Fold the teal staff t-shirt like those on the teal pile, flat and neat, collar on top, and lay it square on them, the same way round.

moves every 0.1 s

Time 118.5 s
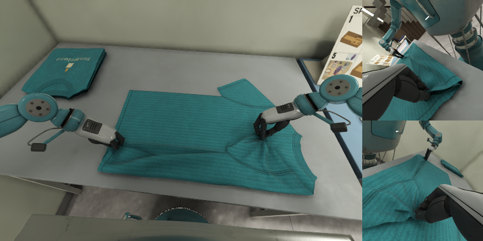C556 R572621311497598483402501521000t514541625i521546624m505551626e627564254 L445623300508600506401507512000t514461625i519451625m504452626e371564252 E503556

Lt506461479i497525486m502514491
Lm501513492
Lt506463480
Lt506465481i496523487
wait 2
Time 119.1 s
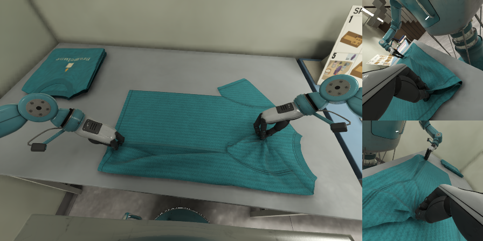C556 R572621311497598483402501521000t514541625i521547624m505551626e627564254 L445623300508600506401507512000t513457624i522453625m503454625e371564252 E503556

L500498500
L500496500
L499494501
L499494501
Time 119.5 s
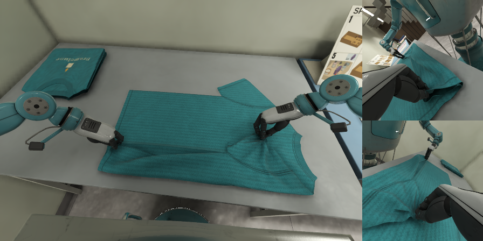C556 R572621311497598483402501521000t514541625i521547624m505551626e627564254 L445621301508600506401507512000t513457624i522453625m503454625e371563252 E503556

L498493501
L498493501
L498494501
L497496502
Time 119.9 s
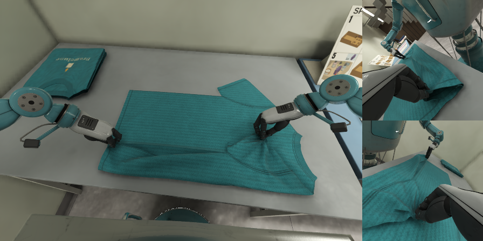C556 R572621311497598483402501521000t514541625i521547624m505551626e627564254 L444619301508600506401507512000t513457624i522453625m503454625e371562252 E503556

L496497502
L496497502
L496497502
L495498503
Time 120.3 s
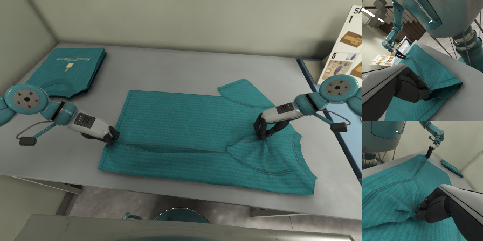C556 R572621311497598483402501521000t514541625i521547624m505551626e627564254 L443617302508600506401507512000t513457624i522453625m503454625e370561252 E503556

L494499503
L494499503
L495499502
L496500502
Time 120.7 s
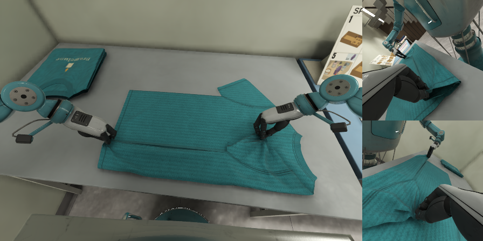C556 R572621311497598483402501521000t514541625i521547624m505551626e627564254 L440617303508600506401507512000t513457624i522453625m503454625e370560251 E503556

hold
hold
L500500500
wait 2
L500502500
L500504501
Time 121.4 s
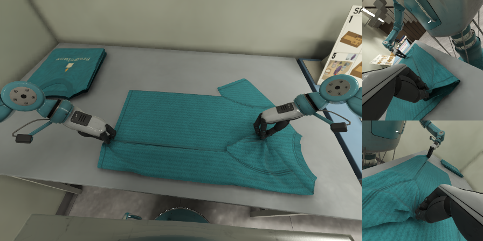C556 R572621311497598483402501521000t514541625i521547624m505551626e627564254 L440618303508600506401507512000t513457624i522453625m503454625e370560251 E503556

L500506501e500500501
L500507502e501500503
L500507502
L501507501
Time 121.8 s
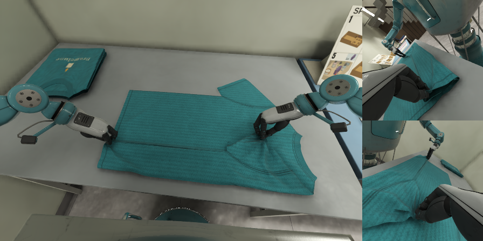C556 R572621311497598483402501521000t514541625i521547624m505551626e627564254 L440620304508600506401507512000t513457624i522453625m503454625e370561252 E503556

L501506501
L500505501
L500503501
hold
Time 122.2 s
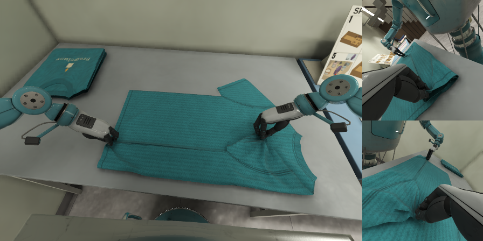C556 R572621311497598483402501521000t514541625i521547624m505551626e627564254 L440622304508600506401507512000t513457624i522453625m503454625e371562253 E503556

hold
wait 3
Rt505533483i497482490m500488493 Lt506470484i497519490m502508495
Rt503514493i499498498m499501497 Lt503489494i499502498m501495499
Rt501490499i500518501m499515499 Lt502512500i501484501m500480502
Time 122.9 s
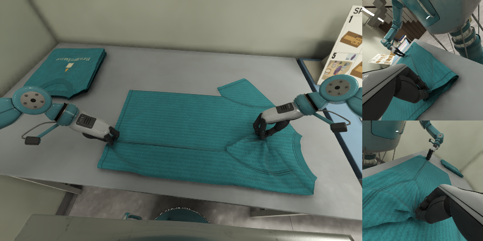C556 R572622311497598483402501521000t513541624i521549625m504553625e627564254 L440622304508600506401507512000t513456623i521450625m503451625e371562253 E503556

Rt501480500i501524502m500519499 Lt502521501i500480501m500479501
Rt503477501i500523500m501519500 Lt502525501i499478499m502484499
Rt501487500i500512499m500510500 Lt500514500i499487499m501489499
Rt500496500i499503499m500503500 Lt500505500i500495500m501494500
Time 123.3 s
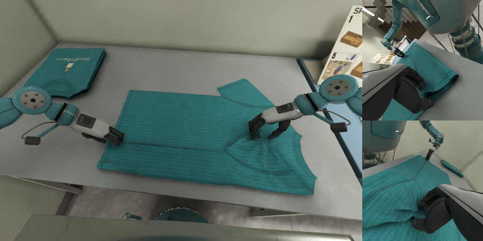C556 R572621311497598483402501521037t515521624i521573625m504573625e627564254 L440622304508600506401507512036t515479624i521428625m504429625e371562253 E503556

Rt500501500 Lt500499501
Lt500499500
Lt500499500
L499500500
L497499500
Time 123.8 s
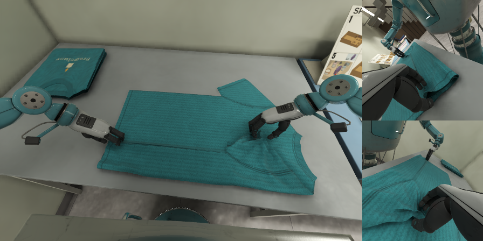C556 R572621311497598483402501521035t515522624i521572625m504572625e627564254 L440622304508600506401507512035t515478624i521428625m504428625e371562253 E503556

R500499501 L496499500
R501498503 L495499501
R501497504 L495499501
R500496504 L495499500
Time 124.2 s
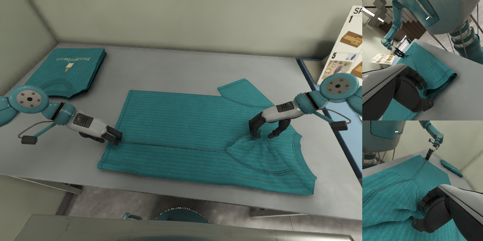C556 R572621311497598483402501521035t515522624i521572625m504572625e627564254 L438622305508600506401507512036t515478624i521428625m504428625e370561252 E503556

R500495503 L496498500
R500493502501500499500 L498495501
R500492502 L499493503
R500491503502501499500 L500492503
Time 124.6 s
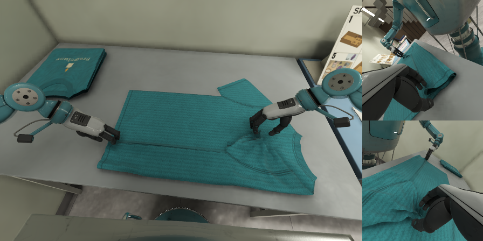C556 R572618313498599484402502521035t515522624i521572625m504572625e627563255 L437620305508600506401507512036t515478624i521428625m504428625e370560252 E503556

R500490504 L500491504
R501489505502501500500 L500490505
R500490507502501499500 L500491507
R500491508503501499500 L501492508
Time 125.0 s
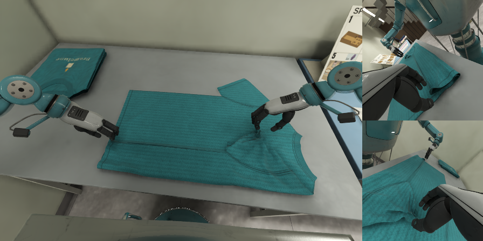C556 R572614315499599486403502523035t515522624i521572625m504572625e627562255 L437616307508600506401507512036t515478624i521428625m504428625e370560253 E503556

R500492510503501499500 L501493509
R501493511504502499500 L502494511
R501495513505502499500 L502496514501500501500
R501497516506502500500 L503497516
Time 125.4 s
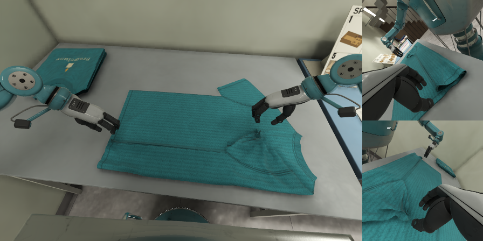C556 R572611320500600492403502525035t515522624i521572625m504572625e627561257 L438613312507600506401506512036t515478624i521428625m504428625e372562256 E503556

R501497521507502500500 L504497520502500501500
R501497524508502499500 L505497523502500501500
R501498527508502499500e495499511 L506497526502500502500
R502498530508502499500 L507498528502499502500
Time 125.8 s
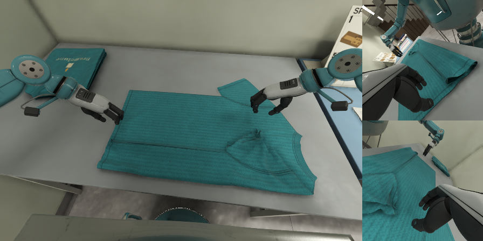C556 R573610330500600503404500528035t515522624i521572625m504572625e625562260 L440612321505599509401504512036t515478624i521428625m504428625e376566263 E503556

R502498532508502499500 L508498530502499502500
R501498533508502499500 L508498530
R502499532508502499500 L507499530501500502500
R502499532508503499500 L507499529502500502500
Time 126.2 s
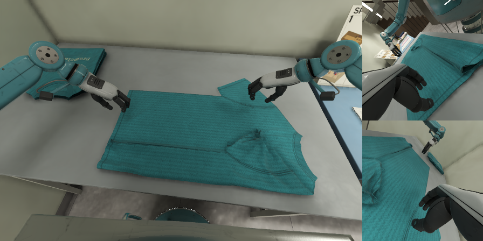C556 R573609342502599512405498530035t515522624i521572625m504572625e621563267 L442611332504599510401502511036t515478624i521428625m504428625e384569274 E503556

R502500530508503499500 L507499528
R501501528508502499500 L506500526502500500500
R501502528507502498500 L505502525
R501504527507502498500 L505503523502500499500e515498515
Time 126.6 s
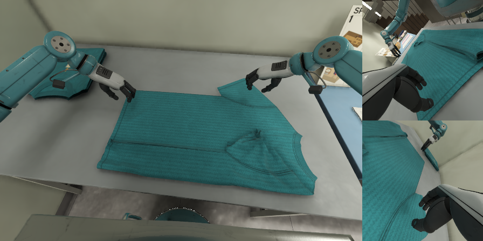C556 R574609355504597523406496533035t515522624i521572625m504572625e616564272 L445611344503599512401501511036t515478624i521428625m504428625e392570282 E503556

R501505526507502498500 L505504523
R501506525506502498500 L505504522502499499500
R501507524506501498500 L505505521
R501508523506501499500 L504505520501500499500
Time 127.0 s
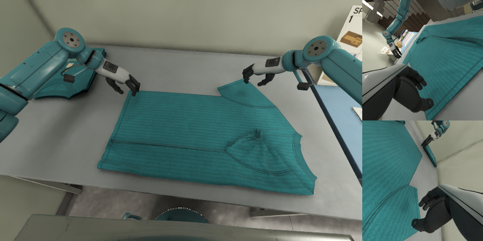C556 R574612368507594532407495535035t515522624i521572625m504572625e610566278 L447613355504599514401502511036t515478624i521428625m504428625e399570288 E503556

R501508522506502499500 L504505519501500499500
R501509521505502498500 L504505518502500499500
R501508520505501498500 L504506517
R500507519505501499500 L503506516501500499500
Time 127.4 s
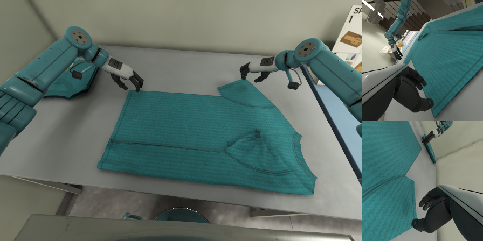C556 R575615377509591539407494537035t515522624i521572625m504572625e603568282 L449616363506599516401504511036t515478624i521428625m504428625e407569293 E503556

R500507516504501499500 L503505514
R501507514504501499500 L503504512501500499500
R501505511503501499500 L502503509
R500503505 L501502504
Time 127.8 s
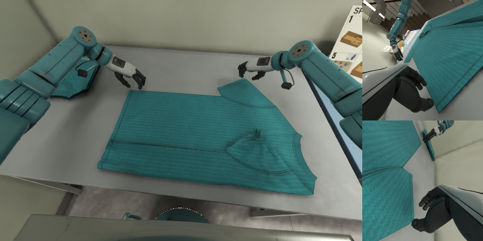C556 R575618384511589544408493537035t515522624i521572625m504572625e597568286 L450618368507598516401505511036t515478624i521428625m504428625e413567297 E503556

hold
L500500500
hold
hold
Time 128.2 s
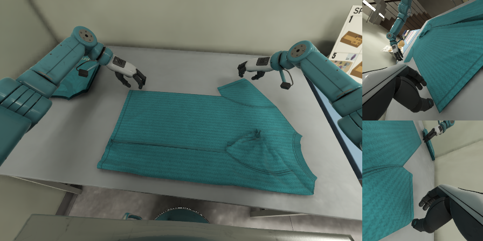C556 R575618384511589544408493538035t515522624i521572625m504572625e597569286 L450618368507598517401505511036t515478624i521428625m504428625e414567297 E503556

R500502500 L500502500
R501504500 L500504500
R501506501 L501506500
R500507501 L501507500
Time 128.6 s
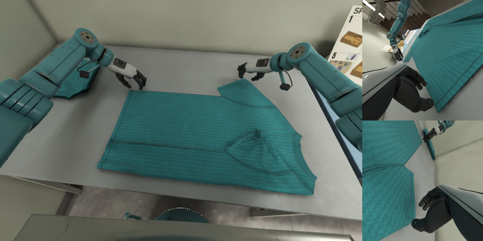C556 R575620384511589544408493538035t515522624i521572625m504572625e596569286 L450619368507598517401505511036t515478624i521428625m504428625e414568297 E503556

R500507500 L501508500
R501507500 L500508500500499501500
R501507500 L501507500
R500507500 L501507500
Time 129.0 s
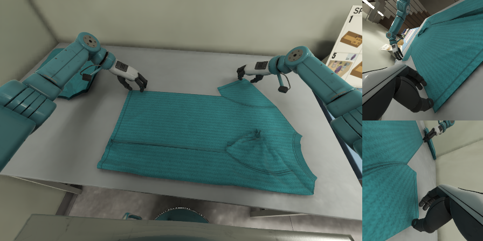C556 R576623384511589544408493538035t515522624i521572625m504572625e595570286 L451623368506598517401504510036t515478624i521428625m504428625e415569297 E503556

R500506500 L501507500
R500505500 L500505500
R501503500500501501500 L500503500
hold
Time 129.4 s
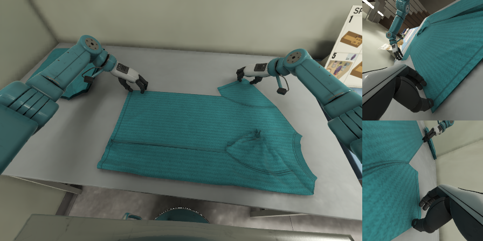C556 R576624384511589544408492538035t515522624i521572625m504572625e594571287 L451625368506598517401504510036t515478624i521428625m504428625e416570297 E503556

R501500500500500500500
hold
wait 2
R500501501 L500501500
R500502501 L500502501
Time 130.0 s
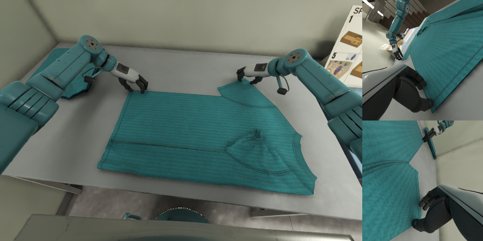C556 R576625384511589544408492538035t515522624i521572625m504572625e594571287 L451625368506598517401504510036t515478624i521428625m504428625e416570297 E503556

R500502501 L500503501
R500503501 L500502501
R500503501 L500503500
R500504502
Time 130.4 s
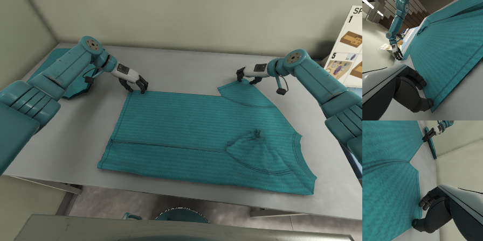C556 R576625385511589544408492538035t515522624i521572625m504572625e593571288 L451625369506598517401504510035t515478624i521428625m504428625e417570298 E503556

hold
R500503500
hold
Rt501499500
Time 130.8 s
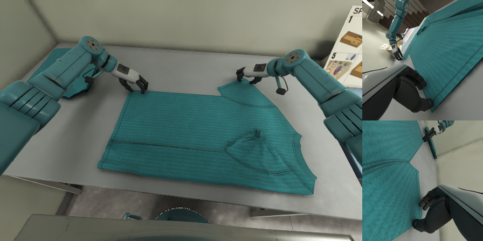C556 R576625385511589544408493538035t514522624i521572625m504572625e592571288 L451625369506598517401504510035t515478624i521428625m504428625e417570298 E503556

hold
Rt502499500
Rt502502500i500499500m500498500 Lt500497500i500503500m500503500
Rt501504500i500497500m500495500 L501503500t500495500i500505500m500505500
R500503501 L502503500i500505500
R500504501i500496500m500495500 L503503500t500496500i500506500m500505500
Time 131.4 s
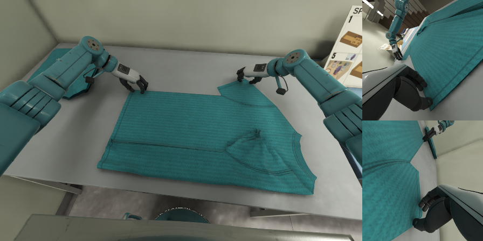C556 R576625385511589544408493538030t514524624i521570625m504568625e592571288 L451625369506598517401504510028t514475624i521432626m504432625e417570298 E503556

Rt501503500m500495500 L502503500t501496500i500506500m500505500
R500503500t501504500i500497500m500495500 L502503500t501496500i500506500m500505500
Ri500496500m500495500 L502503500t501496500i500506500m500505500
Rt502504500m500495500 L502503499t501496500i500507500m500505500
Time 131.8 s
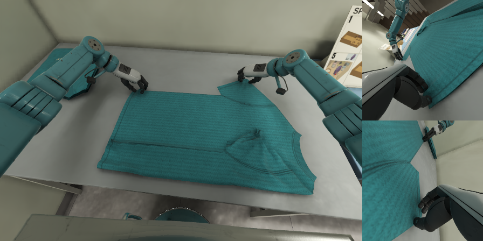C556 R576625385511589544408492538021t514527624i521566625m504561625e592571288 L453625369506598517401504510017t515470624i521439626m504439625e418570298 E503556

Rt502504500i500496500m500495500 L502504499t500496500i500507500m500505500
R501504500t501504500i500496500m500495500 L501504500t500495500i500507499m500505500
Rt501504500i501496500m500495500 L501504500t500495500i500508499m500505500
Rt501504500i501495500m500495500 L501503500t500495500i500507499m500505500
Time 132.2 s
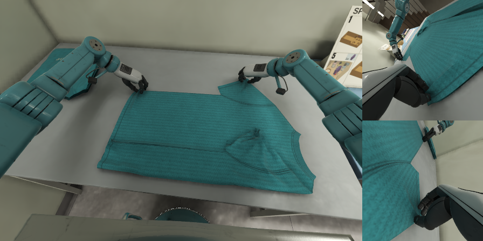C556 R576625386511589545408492538013t514531624i521563625m504555625e591571288 L454625369506598517401505510005t515465625i522446626m504445625e418570298 E503556

Rt501504500m500495500 Lt500495500i500506499m500505500
Rt501504500i500495500m500495500 L500504500t500494500i500506499m500505500
Rt500504500i500494500m500495500 Lt500493500i499502500m500506500
Rt500504501i500493500m500495500 Lt501491497i499506498m500503498
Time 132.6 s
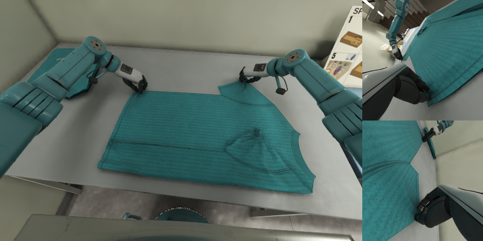C556 R576625386510589545408492538003t515536624i521560626m504549626e591571289 L454625369506598517401504510001t515464626i522448626m504449627e418570298 E503556

Rt500504500i500492499 Lt503475490i498516493m501508495
Rt500505500i500491499 Lt505463483i497525488m501513493
Rt500507500i500491499 Lt505459480i495525487m501514493
Ri500491498 L499503500t506459479i494522488
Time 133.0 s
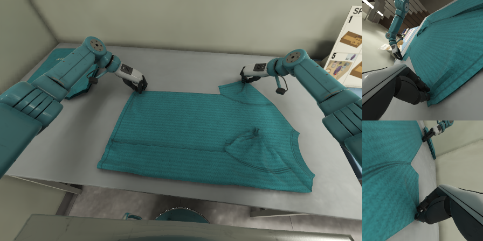C556 R576625386510589545408491538000t515537626i521555627m504548626e591571289 L454625369506598517401504510000t513463625i522452625m505451626e418570298 E503556

Rt500507499i500494498 Li496524487
Rt501518493i499487495m501494496
Rt503531486i498479491m501491495
Rt505540478i496473486m501488492
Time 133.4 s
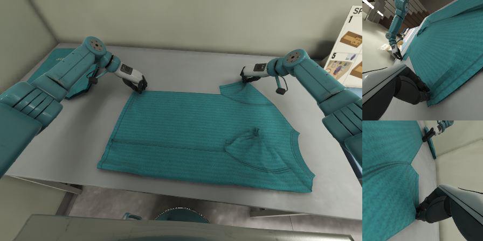C556 R576625386510589545408492538000t513540625i521551626m505545625e591571288 L454625369506598517401504510000t512463625i521451625m503451625e418570298 E503556

Rm501489493
hold
Rt506533481
Ri497480488
hold
R501503499 L499502500
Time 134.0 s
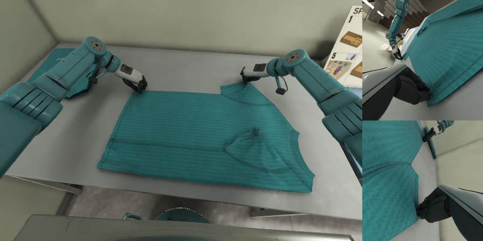C556 R576625386511589545408492538000t512547623i521545624m503546625e591571288 L454625369506598517401504510000t512463625i521451625m503451625e418570298 E503556

R501500499t507530483i497480489 L499500499501500500500
R501496498500500500500 L499499498
R501492498 L499497498502500501500
R500490498501499501500t506525487i497484491m502490494 L500496498
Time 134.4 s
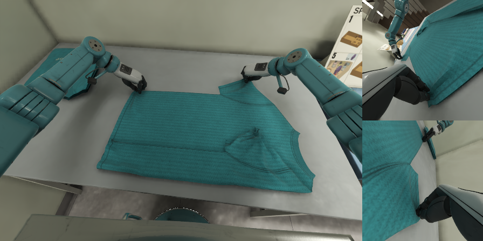C556 R576624385511589544408492538000t512547623i521545624m503546625e594571287 L454625368505598519401504511000t512463625i521451625m503451626e415571296 E503556

R500489497t506524488i498485492m502490495 L500496497502500500500
R500489497501499501500t506527485i497483490m502489494 L500496497502500500500
R500488496t506531483i497480489m501487493 L499495497
R500488496t503499501i500503501m500502500 L499495497502501501500
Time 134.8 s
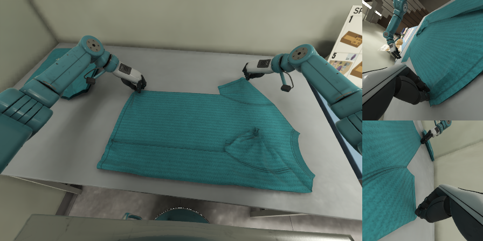C556 R576619383509588546407490537000t513547623i521545624m504547625e598570285 L453623367505598521401503511000t512463625i521451625m503451626e412572294 E503556

R500488496501499501500t503497501i500504501 L500495497
R500487495t502496501i500504501m500503499 L499495497502500500500
R499487494501499501500t502506497i500496498m500498498 L499495496502500500500
R499487493t503511495i500492497m500496498 L499495496503500501500
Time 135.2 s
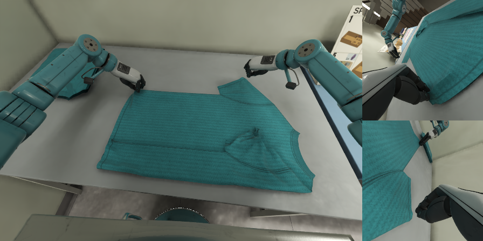C556 R576613381508588547407489536000t513546623i522549625m504550625e602569282 L453621365504597524401502511000t512463625i521451625m503451626e408572293 E503556

R500487493501499501500t502506497i500495498m500498499 L499495496503500501500
R500486493t501498500i500501500m500501500 L500496495502500500500
R499485492500499501500i499502501 L499496495503500500500
R499484491500499500500t500498500i500502501m500501501 L499495495503500500500
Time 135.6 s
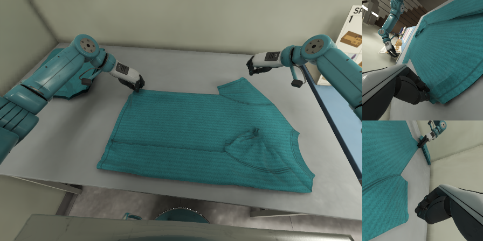C556 R575607378506588548407488534000t513546622i523549625m503551625e606568280 L453619364503596528401500511000t512463625i521451625m503451626e405573290 E503556

R499483490 L498495495503500500500
R499483489500499500500 L499496494504500499500
R499484487500498499500 L499496494504500499500
R499484486e514491490 L498496494504500499500
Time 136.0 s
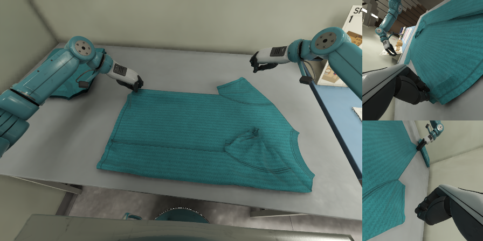C556 R575600373506587548406489533000t512544622i523548625m503551626e611566276 L453616361504594533401500511000t512463625i521451625m503451626e400574287 E503556

R498484485 L498496493504500500500
R498485484500499500500t500499500 L498496493504501500500
R498485483501498500500 L498496493504501499500
R499487483 L499498492504500499500
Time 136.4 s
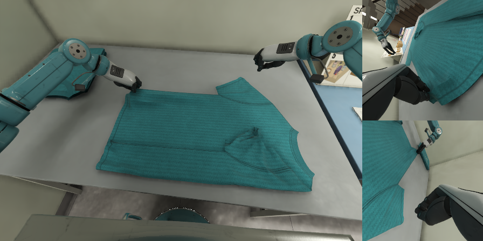C556 R574594367506587549406489531000t512544622i523548625m503551626e617563271 L452614359505592539401500512000t512463625i521451625m503451626e396574283 E503556

R499489482500499499500i501503501 L499499492505500499500
R498491481500499499500 L498499492505500499500
R497491480500498499500 L498500492505500500500
R498491479499498499500 L498501492504500500500
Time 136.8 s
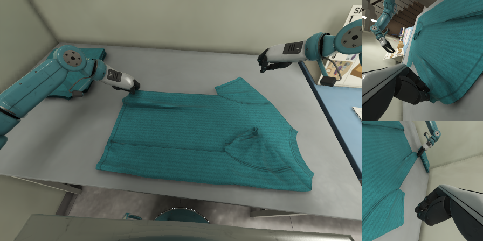C556 R574589359506587550405490530000t513544622i523550626m503551626e622561266 L451614356505589545401500511000t512463625i521451625m503451626e391575278 E503556

R498492477499498499500 L498500492505500499500
R498493476i500499500 L498500491505500499500
R498493476500498499500m500499500 L498500490505500499500
R498493476t499500500 L498501490505500500500
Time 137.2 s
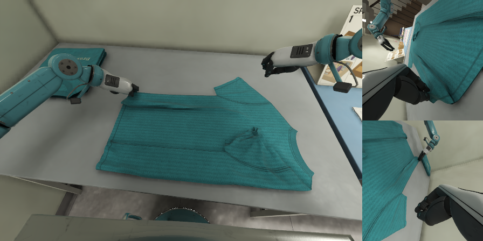C556 R573586349507587549404492527000t513544622i524550626m503551626e626559259 L450614352506585552401500511000t512463625i521451625m503451626e387576273 E503556

R497495476499498500500m500499499 L498501491505500500500
R497496476499498500500t499501500i499500500 L498500491504500499500
R497497477500498499500 L498501492504500499500
R497499477i499499500 L498501492504500499500
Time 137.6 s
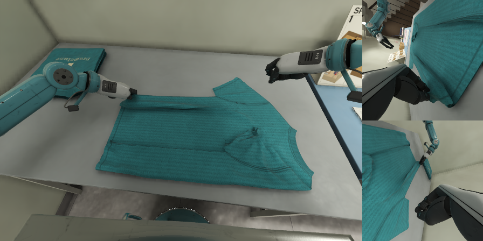C556 R572584340506587549404492525000t513544622i523551626m503551626e630556252 L450614349506582556401500511000t512463625i521451625m503451626e383576268 E503556

R498501478499499499500 L499501493504500500500e492495491
R498502479499498499500 L499501493504500500500
R497504479 L499502494504500500500
R497506479500498500500 L499503494503501499500
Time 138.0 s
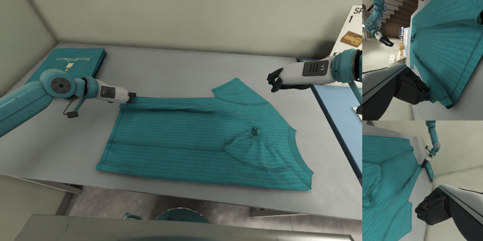C556 R571585329506587549403494523000t512544622i523550626m503551626e633553245 L449615346507578562401500511000t512463625i521451625m503451626e381574264 E503556

R498506479500498499500 L498503494503501499500
R498507480 L498503494503500500500
R498507481500499499500 L499504494503500500500
R498508482 L499503495503500500500
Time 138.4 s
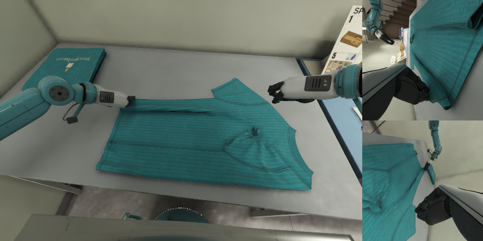C556 R570587322506587549402495521000t512544622i523550626m503551626e635550239 L449616344507576565401500512000t512463625i521451625m503451626e379574261 E503556

R498509483499498499500 L499503495503500500500
R498509484 L499503495503500499500
R498508485 L499504496503500499500
R498509485500499500500i500499500 L499503496503500500500
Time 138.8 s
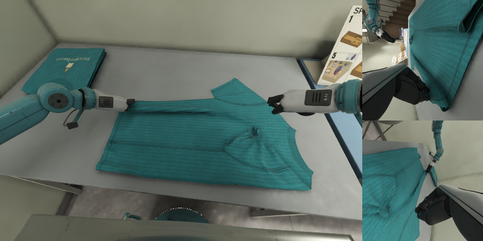C556 R569591315506587549402496519000t512544622i523550626m503551626e636547233 L448617342508573568401500512000t512463625i521451625m503451626e377574258 E503556

R499509486501498499500m500498500 L500503496502500500500
R499510487 L500503497502500500500
R498511488501499499500 L500503497502500500500
R499512489m501499499 L500503497502500500500
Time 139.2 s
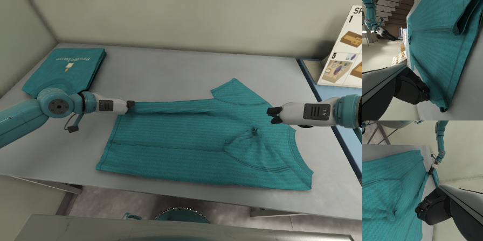C556 R568596308507586550402497518000t512544622i523550626m503551626e636544229 L448618340508570571401500512000t512463625i521451625m503451626e376574256 E503556

R499512490500499499500i499499499 L499502498
R499512491500498499500 L499502498501500500500
R499512491 L500502498502500500500
R499511492501499500500 L500503498
